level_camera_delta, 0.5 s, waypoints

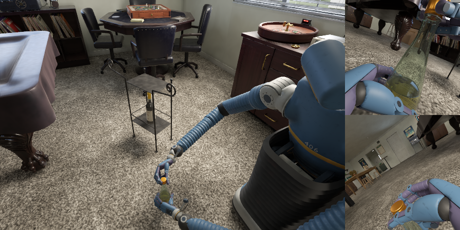R -37 987 661, 12 21 -97, -99 -6 -14, 23, tips 14 28 147, 25 66 143, 5 65 144, -9 32 64. L -33 1161 678, -7 41 91, 99 11 3, 73, tips 15 -2 146, 22 -89 143, 5 -91 144, -11 -94 138. Camera 1270, 0 60 80, 100 0 0

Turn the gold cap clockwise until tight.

R499500498500560501484t503535494i495472488m500474486r500501496 L501500499500500500485t502466501i498529495m500516497r500508500
